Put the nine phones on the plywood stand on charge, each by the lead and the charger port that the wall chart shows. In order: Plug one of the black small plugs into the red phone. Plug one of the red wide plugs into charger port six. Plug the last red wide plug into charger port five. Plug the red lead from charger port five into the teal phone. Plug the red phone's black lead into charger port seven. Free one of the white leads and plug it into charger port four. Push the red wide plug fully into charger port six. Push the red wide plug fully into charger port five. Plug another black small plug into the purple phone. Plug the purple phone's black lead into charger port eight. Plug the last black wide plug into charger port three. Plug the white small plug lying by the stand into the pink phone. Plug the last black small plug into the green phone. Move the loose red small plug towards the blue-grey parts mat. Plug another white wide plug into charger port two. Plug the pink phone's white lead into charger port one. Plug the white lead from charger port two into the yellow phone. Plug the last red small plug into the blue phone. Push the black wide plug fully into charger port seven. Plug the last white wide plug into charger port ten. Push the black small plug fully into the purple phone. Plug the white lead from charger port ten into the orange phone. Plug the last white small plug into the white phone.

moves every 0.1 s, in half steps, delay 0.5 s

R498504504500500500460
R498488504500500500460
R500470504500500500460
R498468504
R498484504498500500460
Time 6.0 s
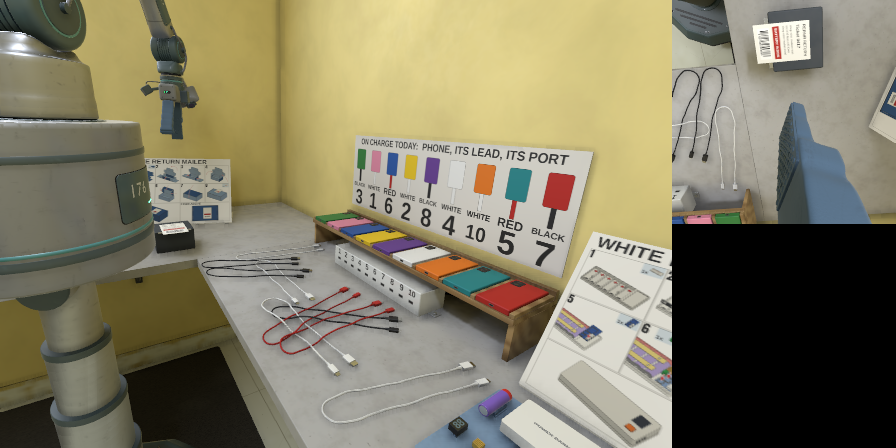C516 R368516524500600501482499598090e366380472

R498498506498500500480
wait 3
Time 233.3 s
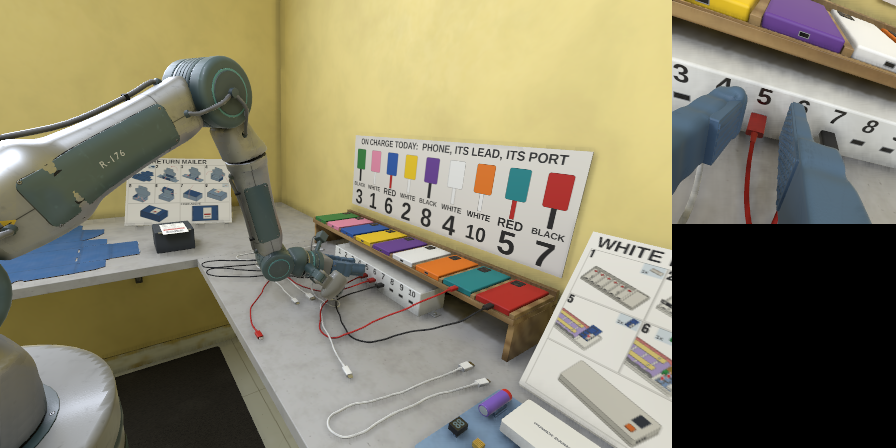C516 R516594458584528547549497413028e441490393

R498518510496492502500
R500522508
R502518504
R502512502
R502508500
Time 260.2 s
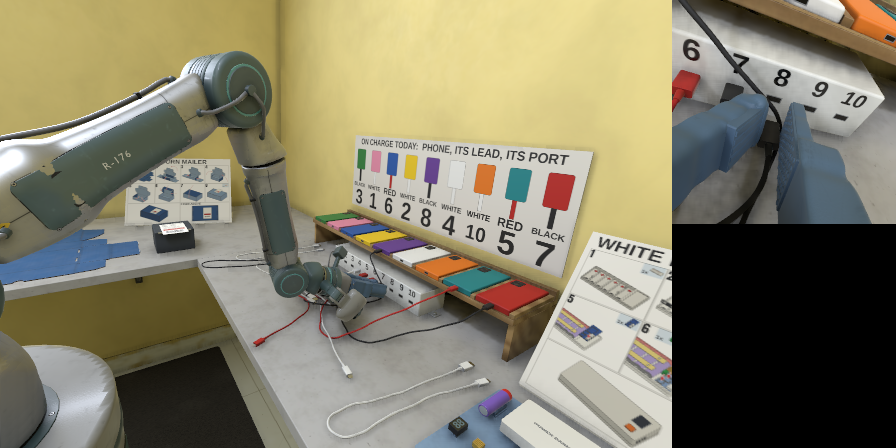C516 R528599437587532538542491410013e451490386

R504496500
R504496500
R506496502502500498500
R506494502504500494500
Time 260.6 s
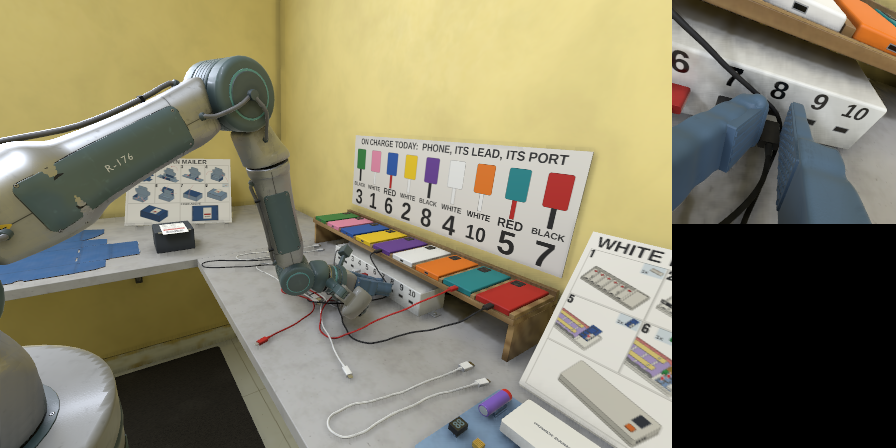C516 R532599439588532536541490409013e452491386

R506494502507500488500
R508492502509500486500
R510492504509500486500
R510492504506500490500
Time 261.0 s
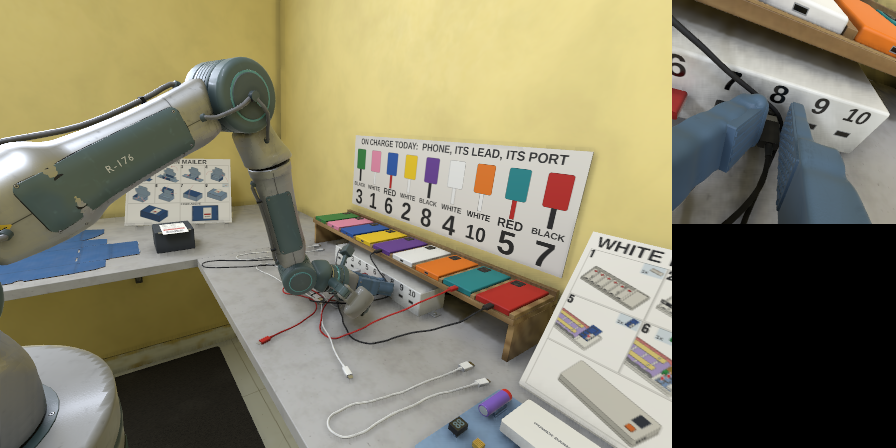C516 R532599440588532536541490409013e452492386

R512492505
R514492507
R516492507
hold
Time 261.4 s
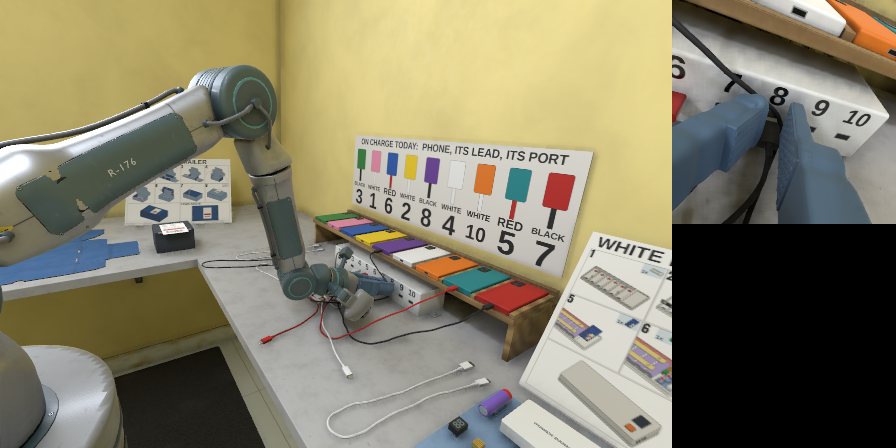C516 R533599440589526537540490409013e453495387

R514494507
hold
R510494504
hold
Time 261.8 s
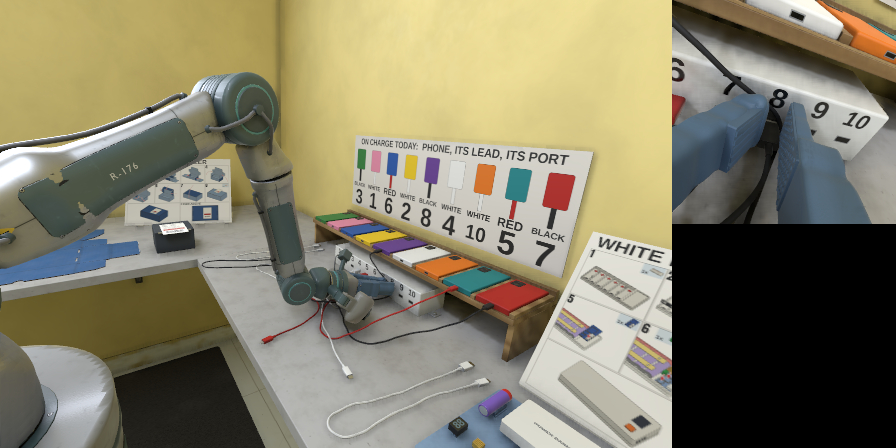C516 R533599440590522538540491409013e454496388

hold
R506494500502500498510
R502496498
hold
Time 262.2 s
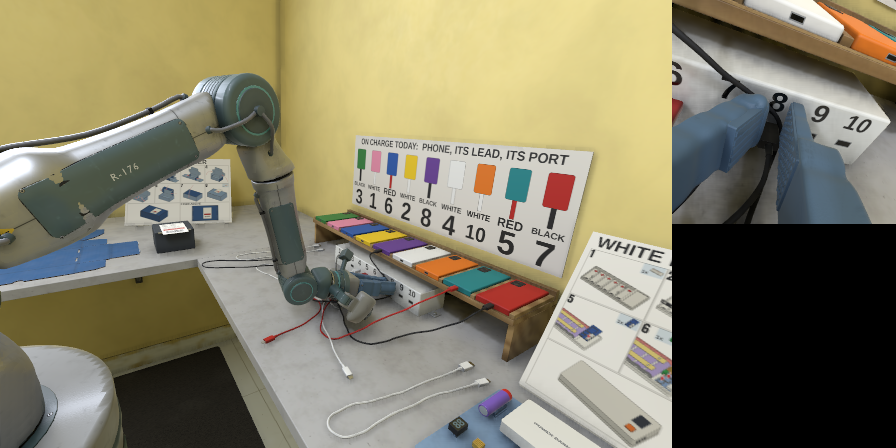C516 R534599441590522538540491409013e454497388

R502494496
R494490500
R486486497500502500493
R476472495
R468458489
R461464482
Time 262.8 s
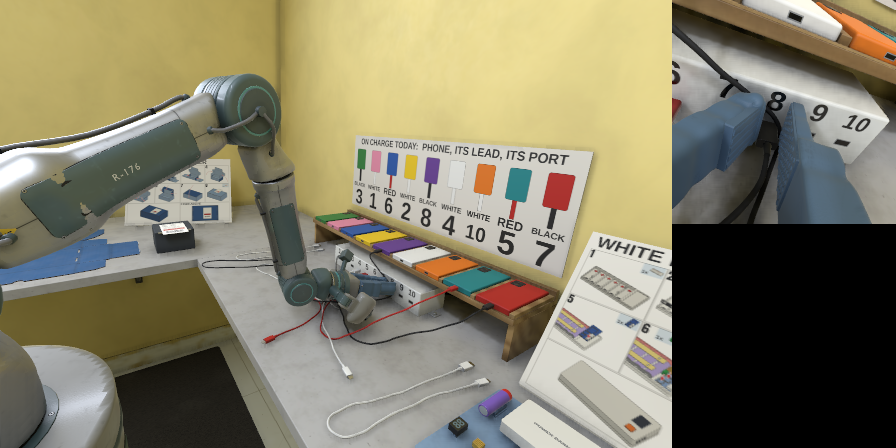C516 R534599440590521538541491409020e455497388

R453482478
R447492476
R447492476
R445492476
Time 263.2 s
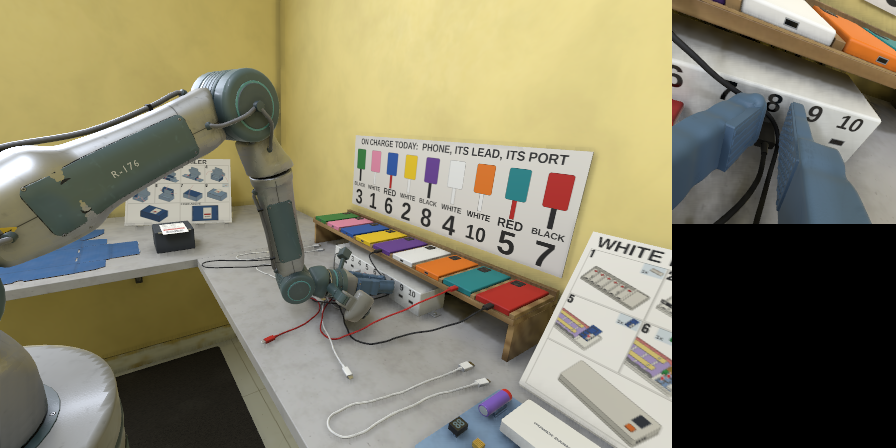C516 R532596439590521538540491409015e453494387

R449490478500500498515
R467470485
R488450493
R500428498
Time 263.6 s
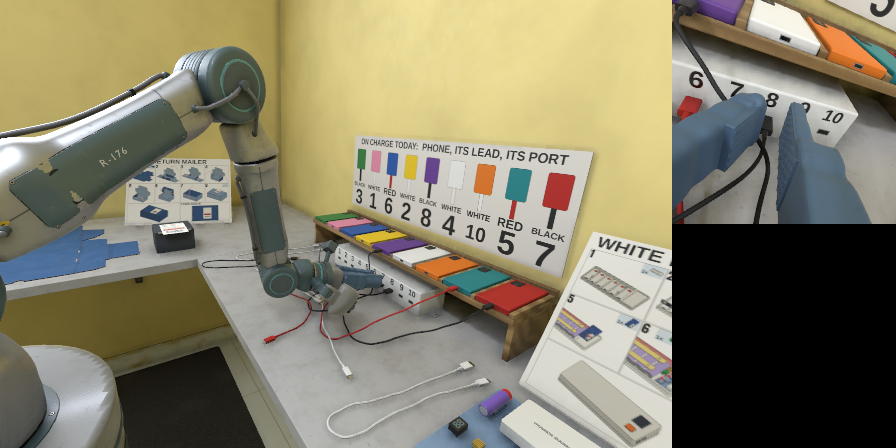C516 R523592435590522538540491409015e448488387

R500416498
R498410498
R498416498
R498448498
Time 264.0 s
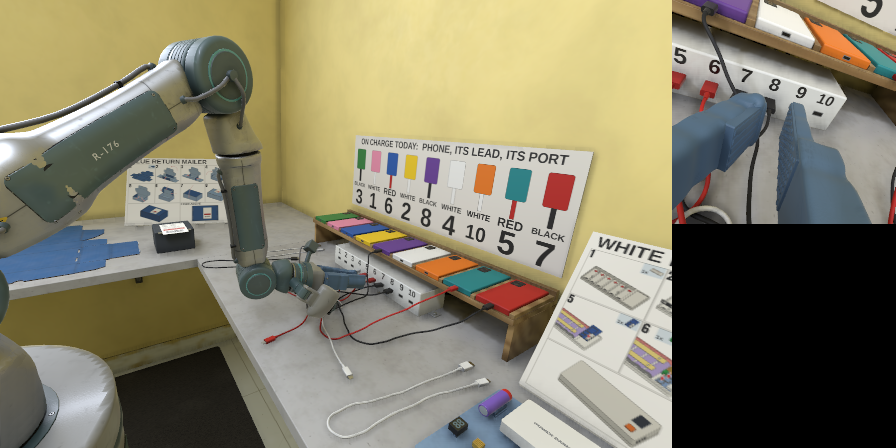C516 R513589431590521538540491409015e443484387

R500478498
hold
hold
B501501500
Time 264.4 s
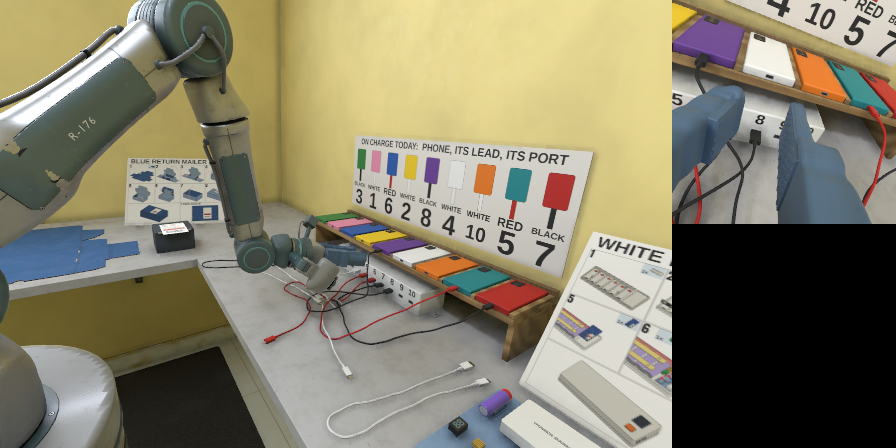C516 R513573431590521538540491409030e437471379

B509504500
B521511500
B531516500
B533517500
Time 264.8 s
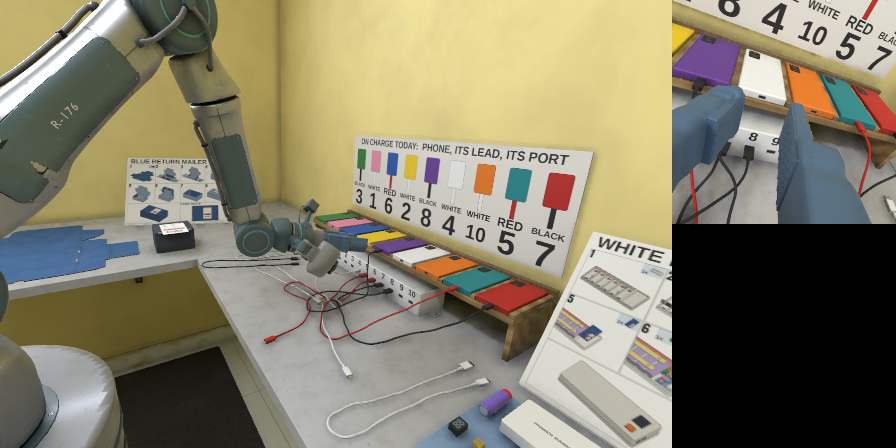C516 R513567431590521538540491409030e435467375

B524512501
hold
hold
hold
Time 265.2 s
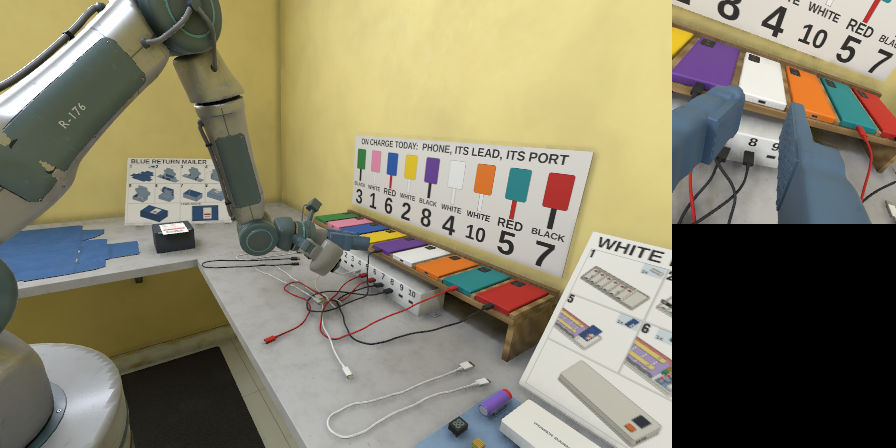C516 R516567433590521538540491409030e438467377

hold
hold
hold
hold
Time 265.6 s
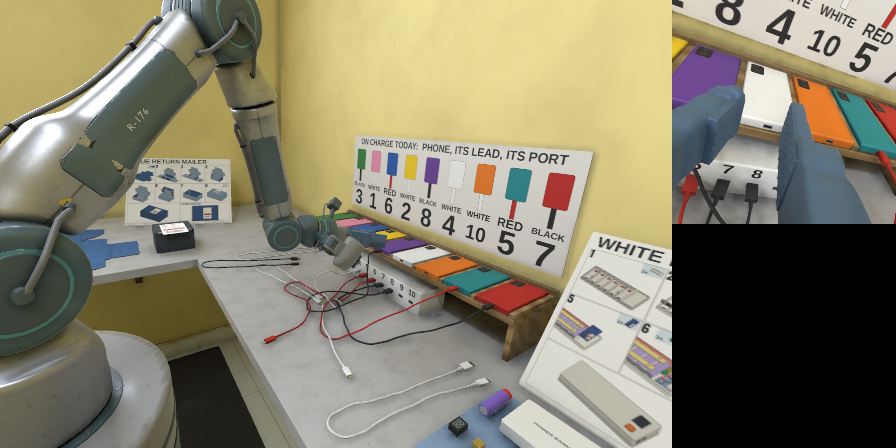C516 R526568441590521538540491409030e447466384

R467504523500504500510
R438514549500510502500
R417518567498514504500
R419518565498514504500
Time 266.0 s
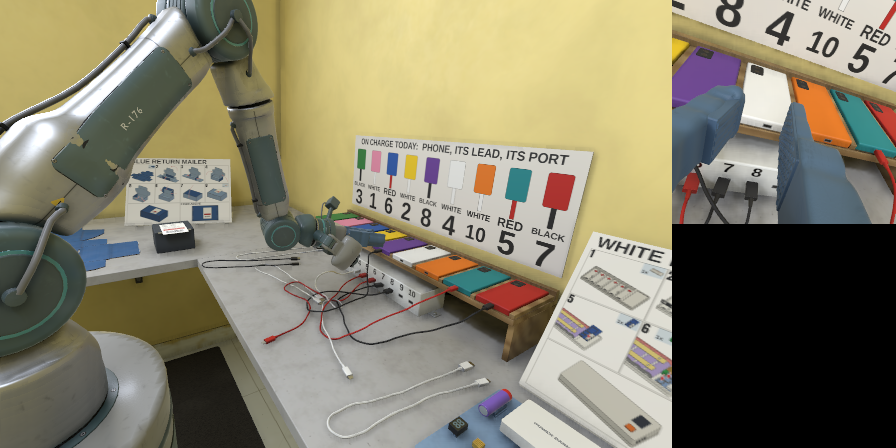C516 R525567441590521538540491409030e447467384

R421516563498514504500
R421518563498516504500
R419518563500516504500
R419518563500514504500
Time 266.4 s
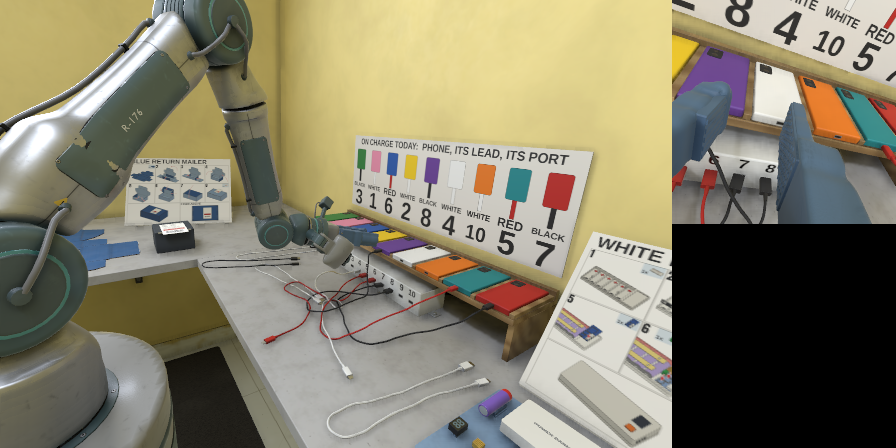C516 R519569445591521535538491408040e442468389

R421518561498514504500
R421516563498514504500
R421516563500516504500
R419518563500516504500
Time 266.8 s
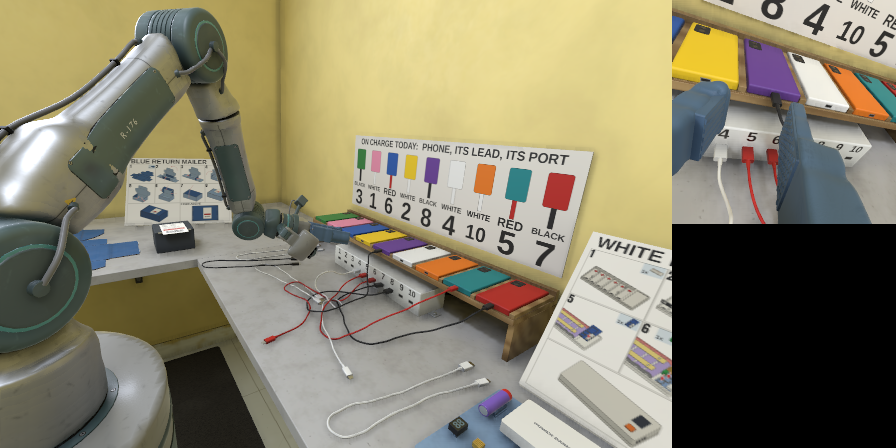C516 R503573459594524524527490404040e430474399

R419518563500514504500
R421518563500514504500
R421518561500514504500
R423522561500514504500
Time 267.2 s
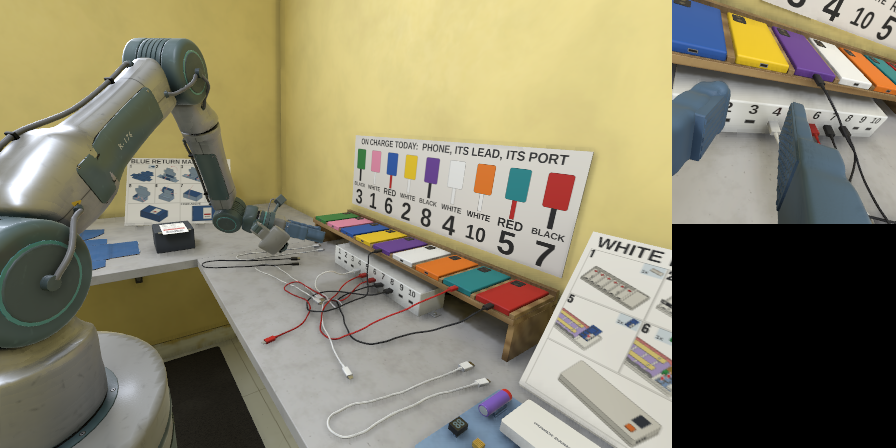C516 R486577472595527514517490402040e418482408

R436538553502514504500
R456556544502512504500
R483562523500510502500
R504554506500506502500
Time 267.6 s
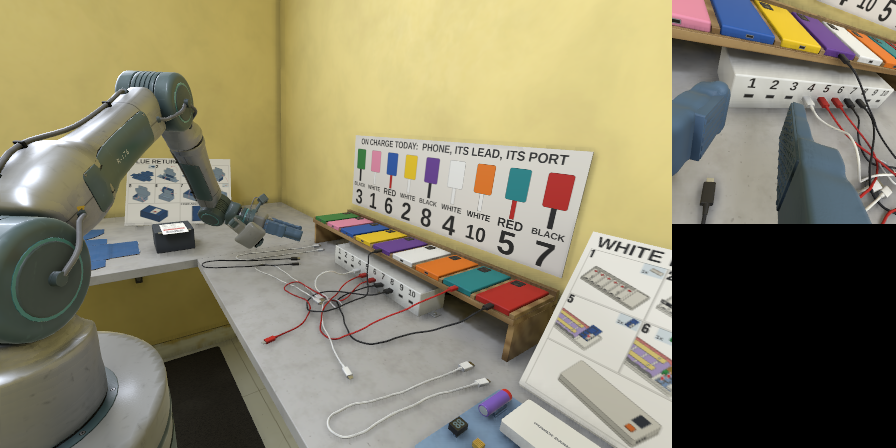C516 R469581486595530502506490401040e408495416

R510532496
hold
hold
hold
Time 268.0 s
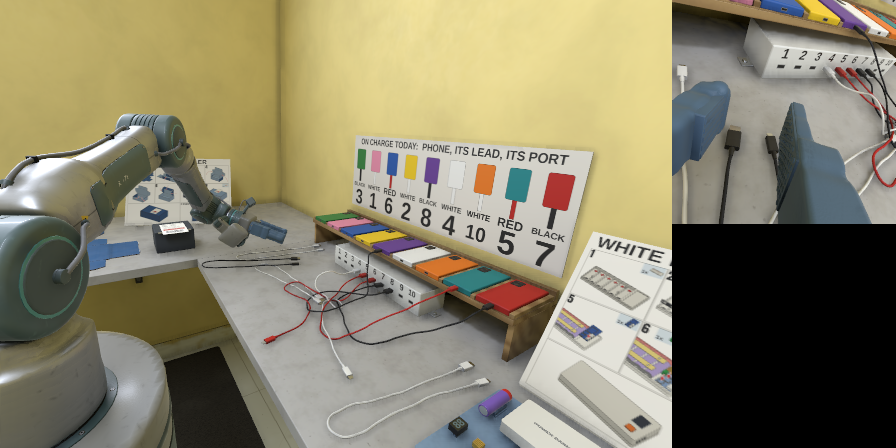C516 R456590497594534492495489401040e402515424

R532514507502504500480
R559528515502508500500
R554532510
R520520503
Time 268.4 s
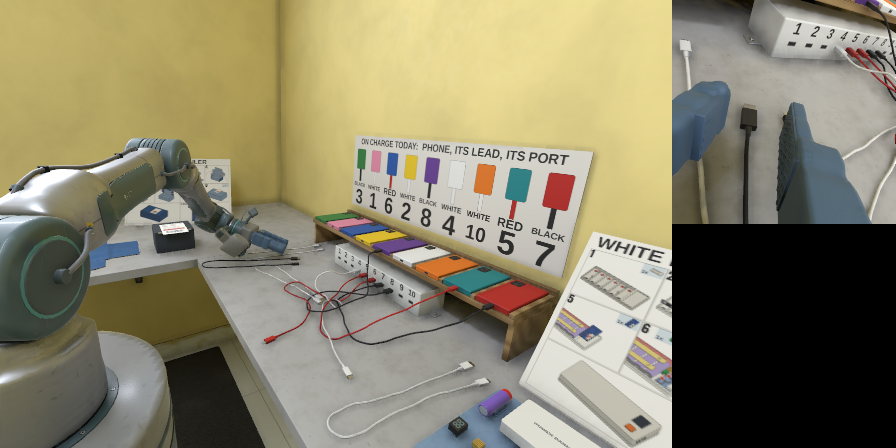C516 R457598498593534489493489401040e402523426

R500510498
R498508498
R500506498
R498506496
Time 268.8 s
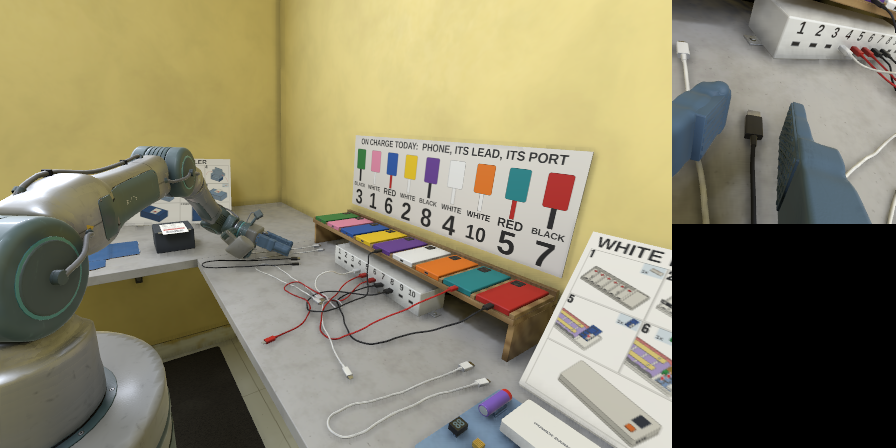C516 R462601500593535487490490401034e406530427

hold
hold
R500506498498500500497
R500506500498502500493
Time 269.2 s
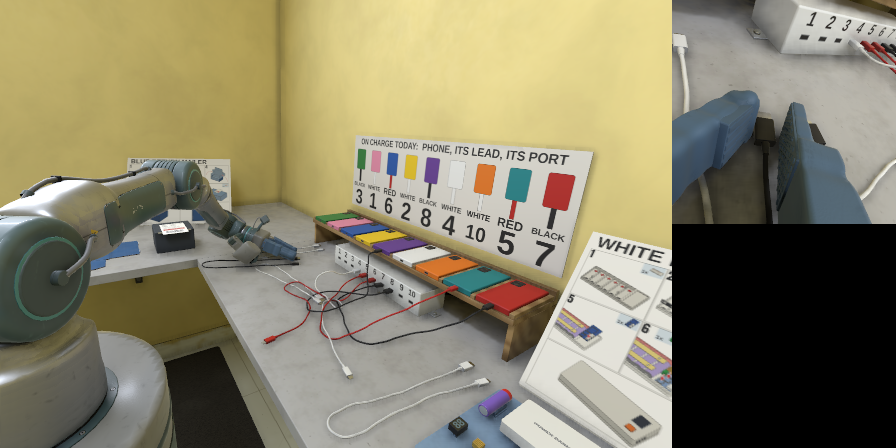C516 R465605501593535486489490401019e407535427

hold
hold
hold
R498504494498498502497
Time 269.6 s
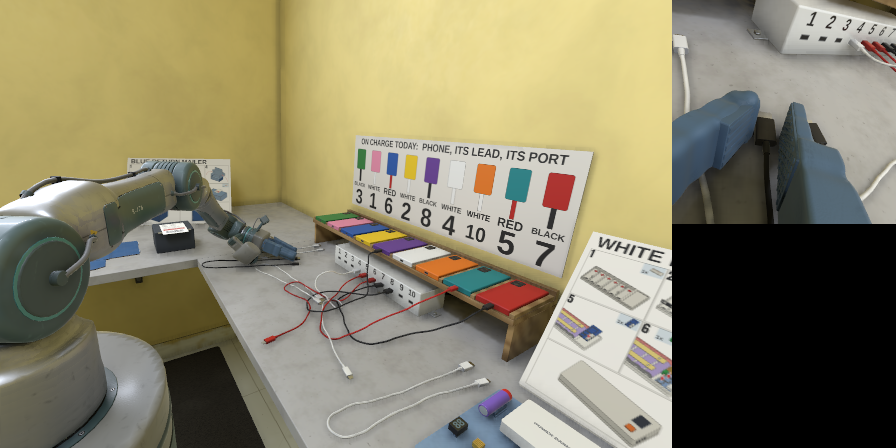C516 R465605501593534487489491401019e407535427

R498498494
R498490494
R498480494
R498472496
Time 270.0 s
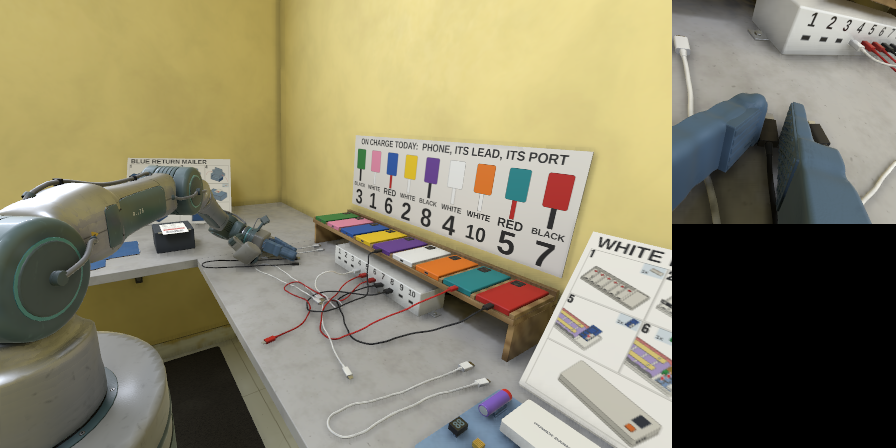C516 R465605502593534486488491401014e407538427

R498478496
hold
hold
hold
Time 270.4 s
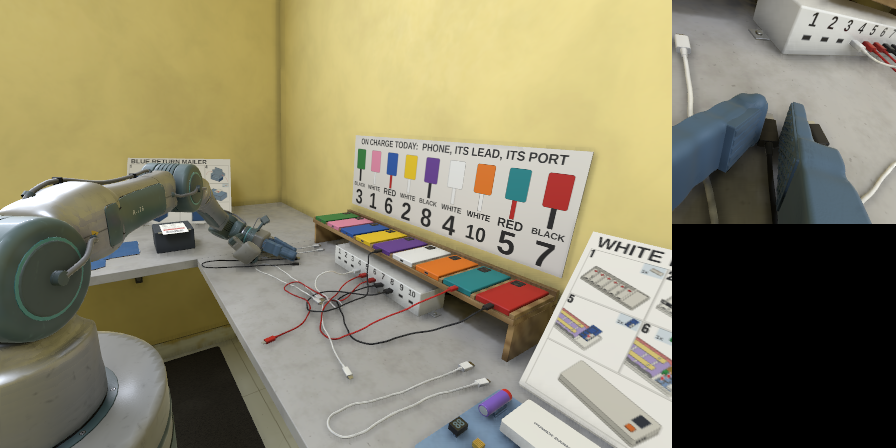C516 R465605501593534486489490401014e407536427

R517478481500496500493
R536462461500490498500
R557462440500484500500
R565484429498478500500
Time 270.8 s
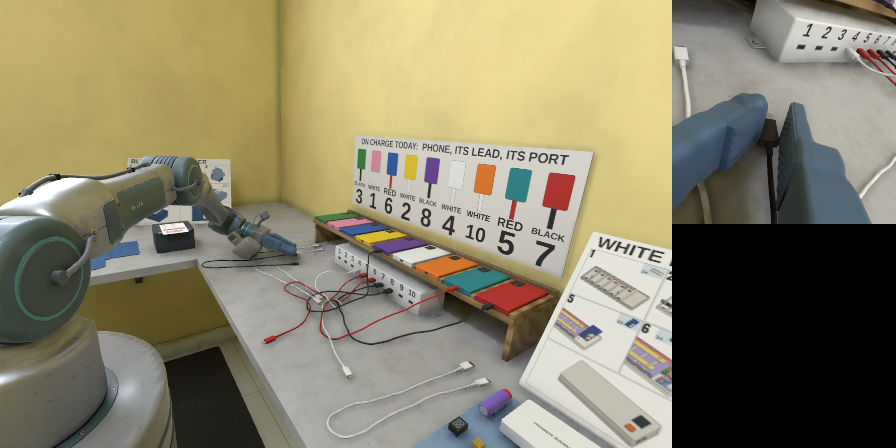C516 R465601501593535486489490401014e407532427

R571494423498478500500
R569498423498478500500
R569498425496478500500
R571500427496476500500
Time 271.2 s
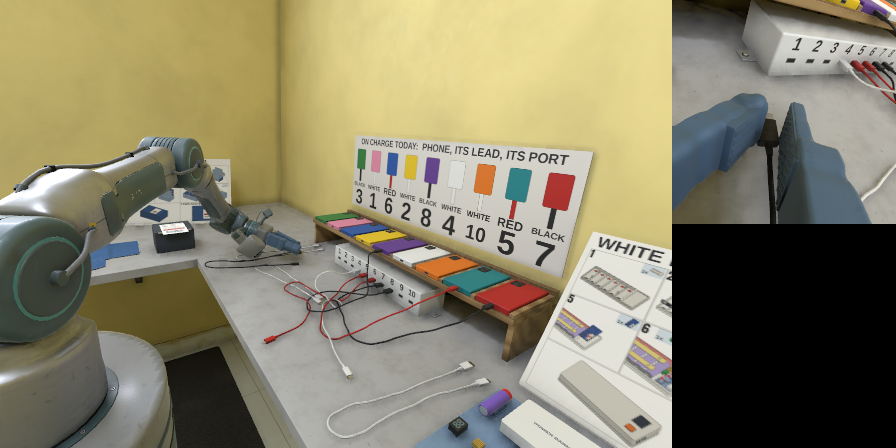C516 R470597496594534491494490401014e409522426

R575506443498478500500
R574512461498480500500
R561516489498486500500
R544516506
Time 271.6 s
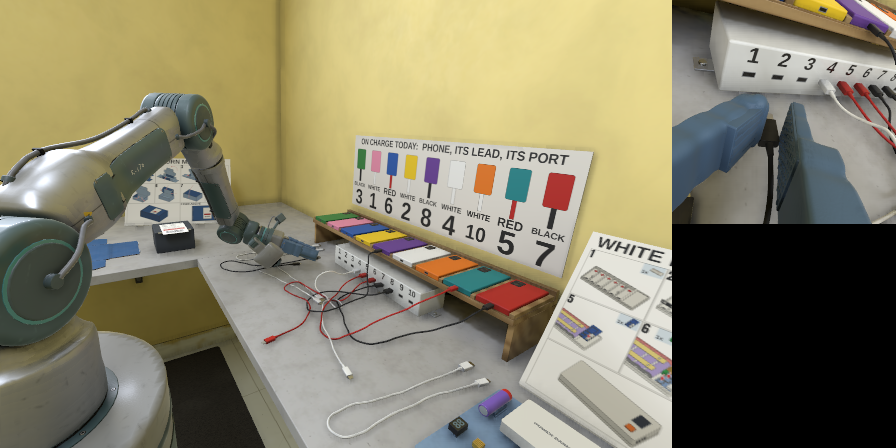C516 R485596481594533506511489401013e417502419

R522508511500498498500
hold
hold
hold
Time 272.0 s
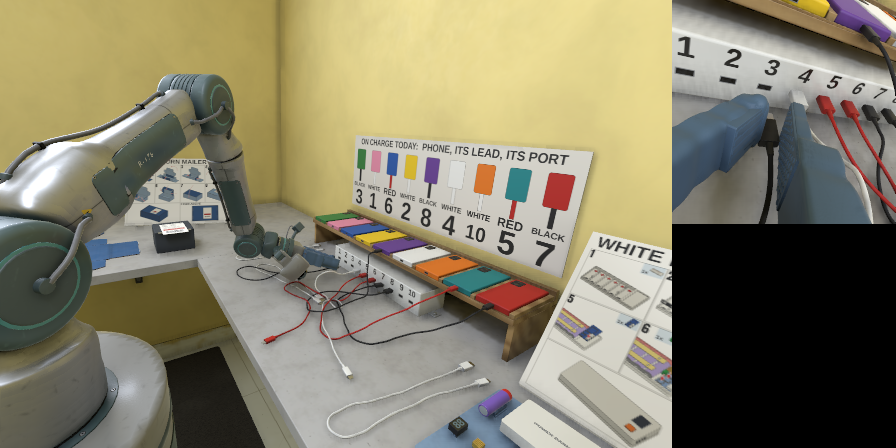C516 R501598471592534520526486404013e429494413

R508492504500502500500
R516488511500504500500
R516488509500504500500
R508492504
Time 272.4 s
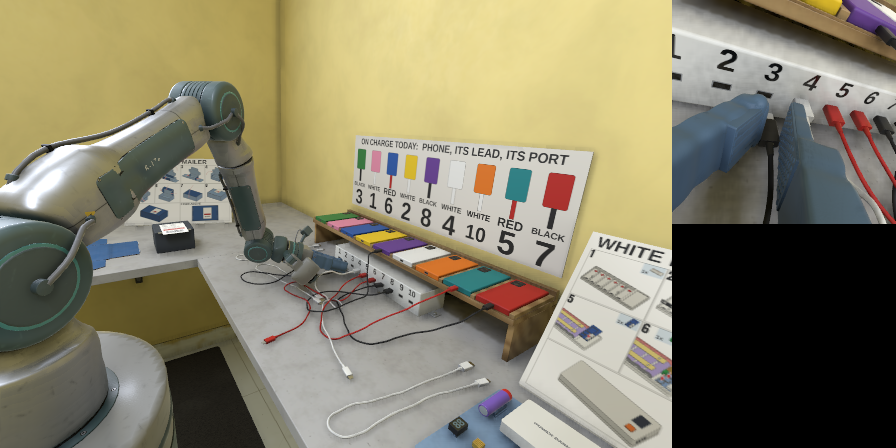C516 R505600473592533522528486405013e433496414

R504496500
R502496500
R504496500
R504496502
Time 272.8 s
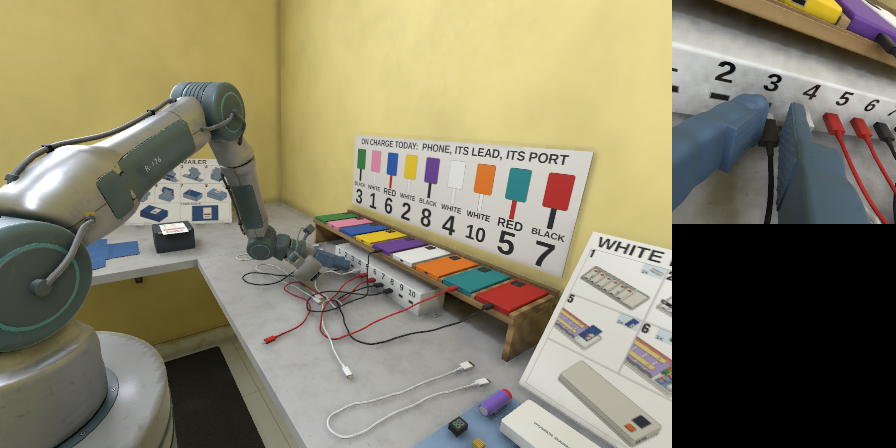C516 R507599475592533520526486404013e434497414

R506496502
R506496502
R508496502
R510496502
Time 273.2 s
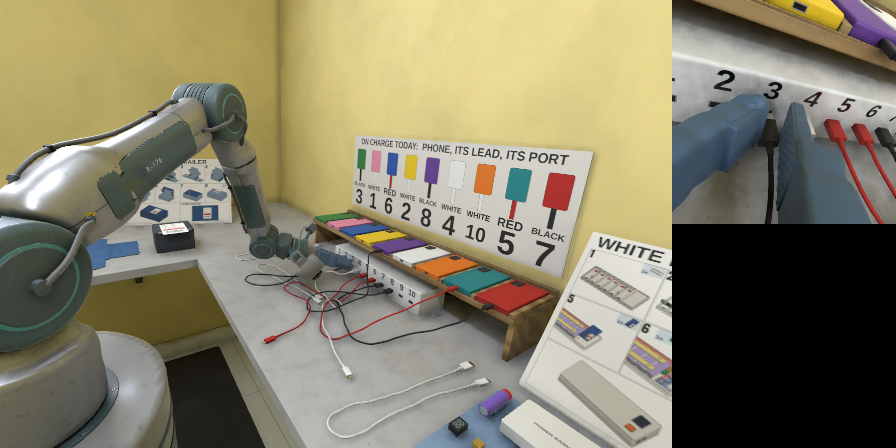C516 R508599475592533520526486404013e435497414

R510496504
R512496505
R514494505
R514494505
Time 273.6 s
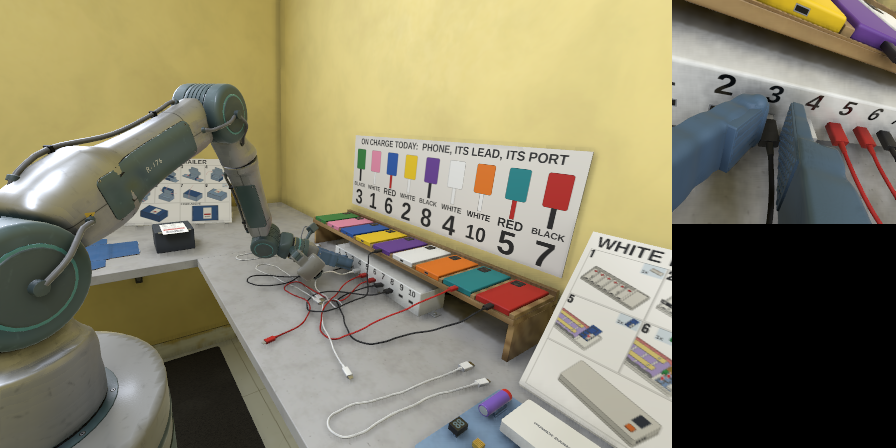C516 R509599476592533520526486404013e435497414

hold
R508494502
hold
hold
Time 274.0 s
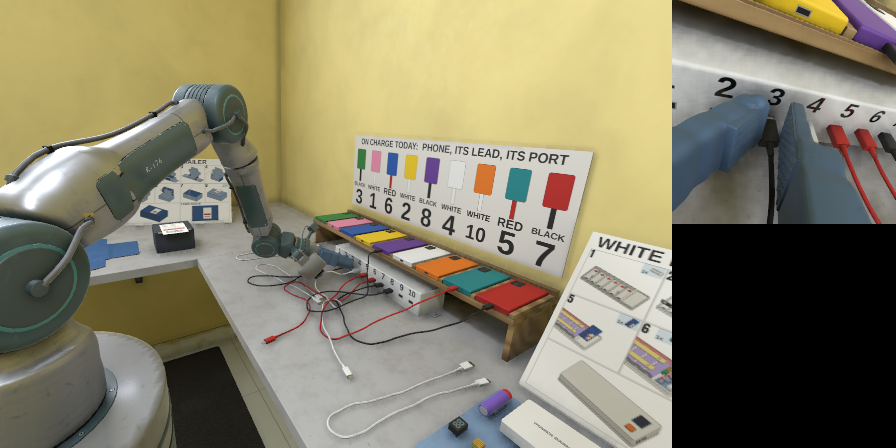C516 R510599476592534520526486404013e435498414

R504496500500500498510
R502496498500500498505
R502496496
R500496496
R494492498
R486486495
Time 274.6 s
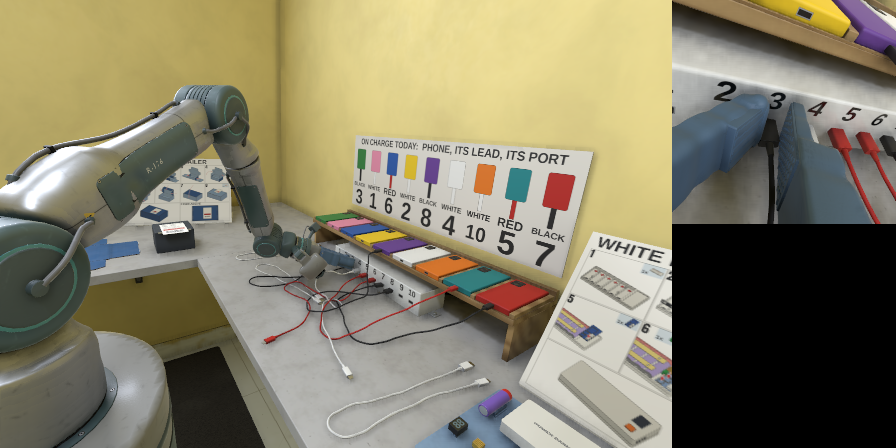C516 R510599477592534520526486404013e436498414

R478470493
R470460497502500500522
R459468524502498500500
R450486556500496500500
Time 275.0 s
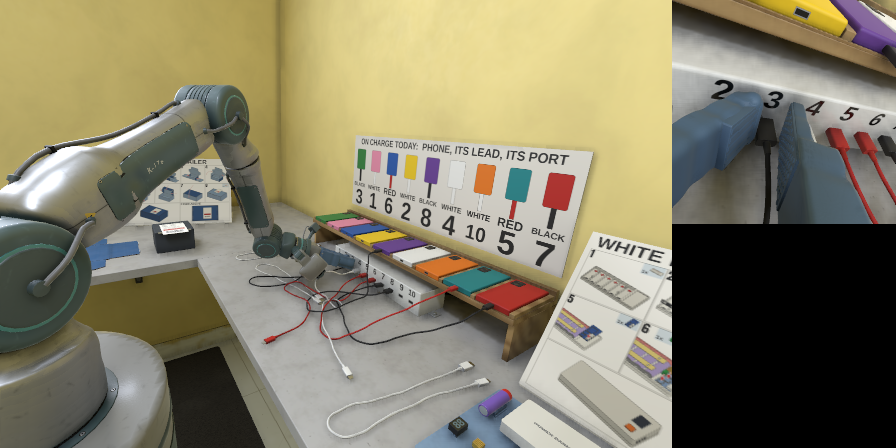C516 R510599476592533520526486404018e436498414

R445496576500492498500
R445496578500490498500
R445494578502490500500
R443496578502490500500
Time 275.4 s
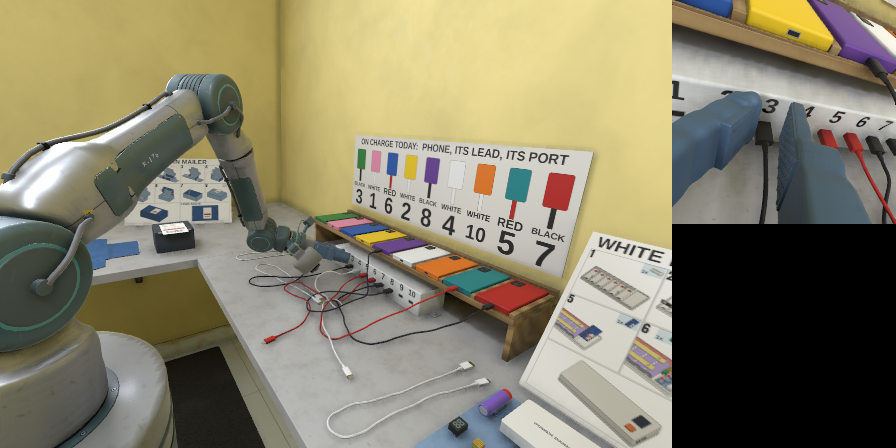C516 R506593476592533520526486404021e433494412

R443496578502488500500
R443496578502488500500
R449498578502490500500
R455506574502490500500
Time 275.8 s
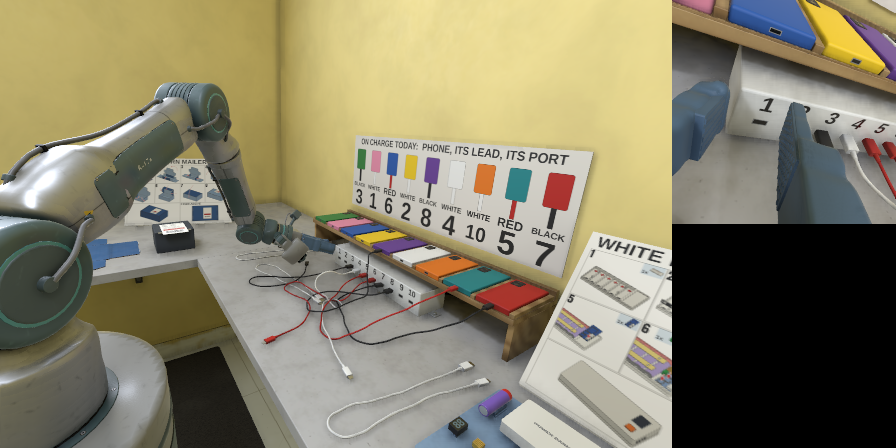C516 R494593492591532525531486406040e426497416

R478518557500492500500
R496524536500492498500
R507518516
R504504504502498500500
